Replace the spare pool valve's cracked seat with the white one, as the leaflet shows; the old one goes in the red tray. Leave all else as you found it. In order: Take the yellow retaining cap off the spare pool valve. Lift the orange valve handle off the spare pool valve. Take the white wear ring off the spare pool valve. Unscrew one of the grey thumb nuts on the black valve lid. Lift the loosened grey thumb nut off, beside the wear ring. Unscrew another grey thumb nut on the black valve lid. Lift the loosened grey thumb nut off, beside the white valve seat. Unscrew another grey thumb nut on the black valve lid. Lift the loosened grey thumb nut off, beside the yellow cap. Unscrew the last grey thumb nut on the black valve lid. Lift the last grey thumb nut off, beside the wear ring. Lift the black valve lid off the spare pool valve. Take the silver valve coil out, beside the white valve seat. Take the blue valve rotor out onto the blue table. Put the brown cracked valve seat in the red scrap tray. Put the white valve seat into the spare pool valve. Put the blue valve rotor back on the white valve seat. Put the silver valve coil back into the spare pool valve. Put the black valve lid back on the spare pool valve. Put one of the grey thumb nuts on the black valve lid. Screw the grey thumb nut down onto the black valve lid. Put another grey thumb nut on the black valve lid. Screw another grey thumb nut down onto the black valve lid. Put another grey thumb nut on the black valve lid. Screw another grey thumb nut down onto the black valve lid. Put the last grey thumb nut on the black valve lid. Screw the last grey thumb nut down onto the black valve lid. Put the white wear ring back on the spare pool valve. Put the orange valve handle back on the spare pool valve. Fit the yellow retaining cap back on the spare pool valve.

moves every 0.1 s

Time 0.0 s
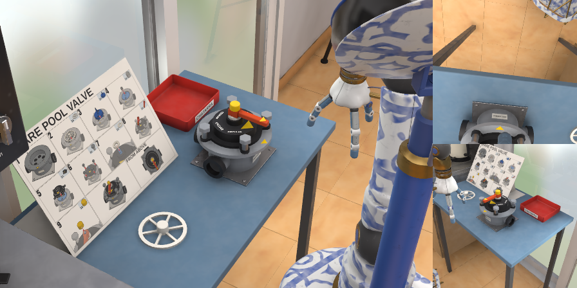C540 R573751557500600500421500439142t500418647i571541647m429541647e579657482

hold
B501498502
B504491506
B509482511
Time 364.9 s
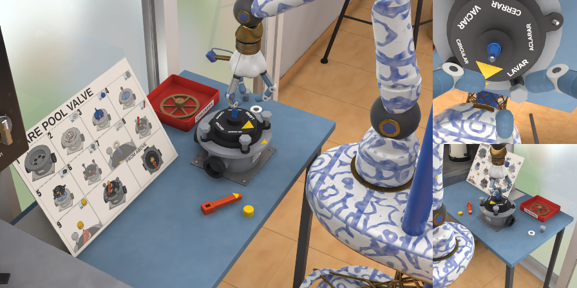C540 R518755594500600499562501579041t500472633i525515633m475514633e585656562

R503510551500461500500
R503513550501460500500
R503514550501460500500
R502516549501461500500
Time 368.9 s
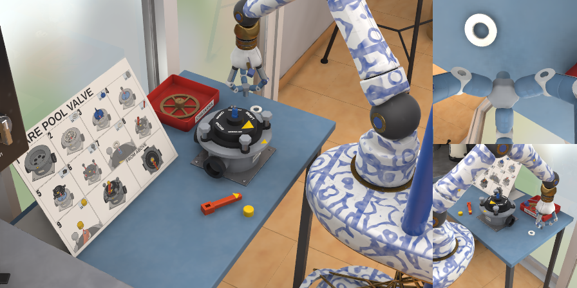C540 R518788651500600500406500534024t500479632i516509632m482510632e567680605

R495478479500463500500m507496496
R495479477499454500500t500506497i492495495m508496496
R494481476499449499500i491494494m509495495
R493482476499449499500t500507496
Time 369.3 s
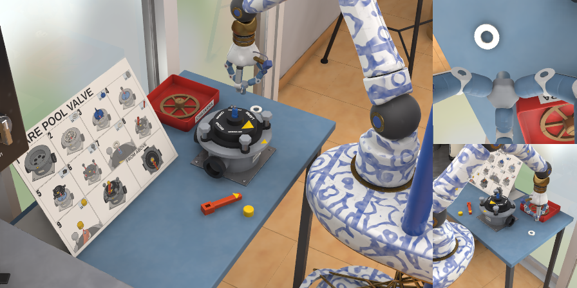C540 R516779640500600500406500465024t500479632i516509632m483509631e572674601

R493482476499449500500i490494494
R494483476499449500500
R494484475499449500500
R494484474499448500500
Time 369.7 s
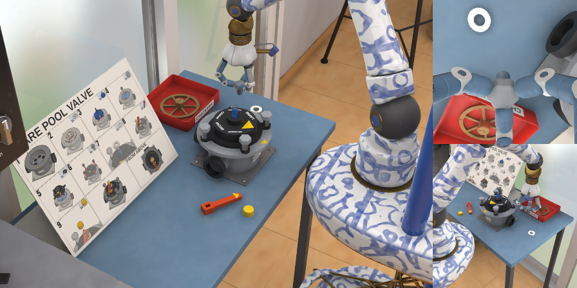C540 R513772629500600500458500409024t500479632i516509632m483509632e577670598

R493484474499449500500
R493485474500449500500
R493485474500449500500e508497499
R493486474499451499500
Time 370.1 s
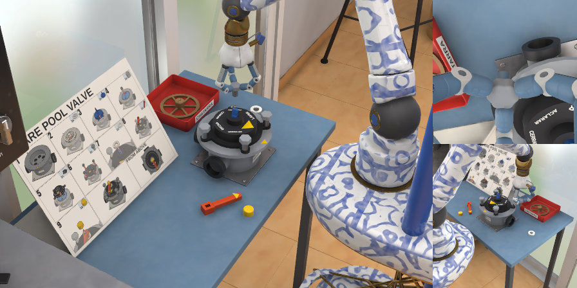C540 R511765618500600501533501406024t500479632i516509632m483509632e581667596

R493488476499460500500
R494491479499471500500
R497498486499483500500
R499505494499494500500
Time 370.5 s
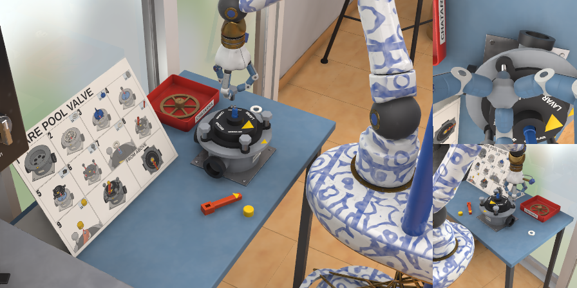C540 R509763610500600500566500425024t500479632i516509632m483509632e582667595

R499509498
R500509499500500500500
R500506500
hold
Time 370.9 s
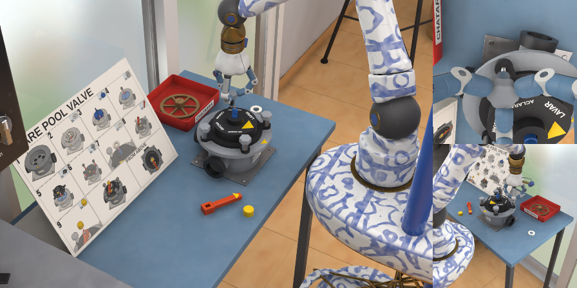C540 R509766610500600500566500425024t500479632i516509632m483509632e581668596

hold
Ri491493494
hold
R500500500
R500501500
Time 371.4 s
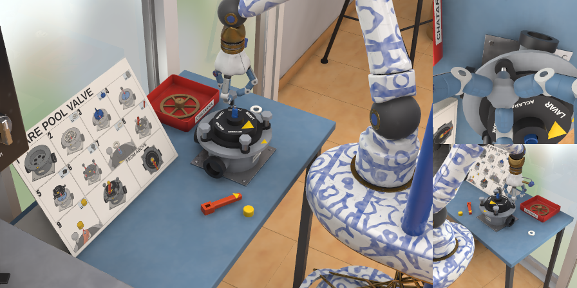C540 R509766610500600500566500425024t500479632i516509632m483509632e581668596

R501503500
R501504500
R500504500
R499504500
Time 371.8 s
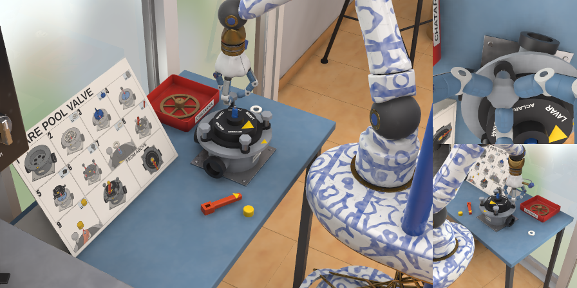C540 R509768610500600500566500425024t500479632i516509632m483509632e580668597

R500504500
R500504500m509494494
R500504500
R500504500
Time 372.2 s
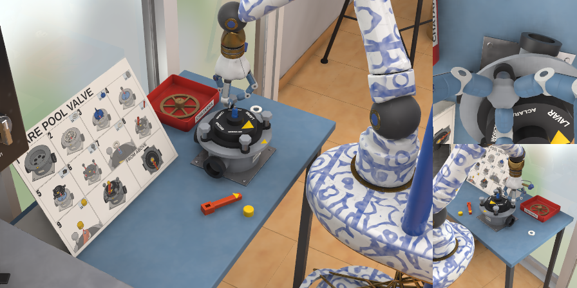C540 R509769610500600500566500425024t500479632i516509632m483509631e580669598

R500500500
hold
hold
hold
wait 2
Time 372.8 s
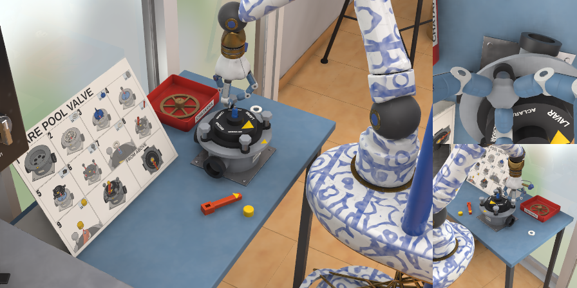C540 R509769610500600500566500425024t500478632i516508632m483509631e580669598

R500501500500524500500t500506497i492495495m507495496
R500502500501548500500t500505498i494496496m505496497
R500502500501557500500i493495496m506495497
R500502501500558500500t500506497i492494495m507495496
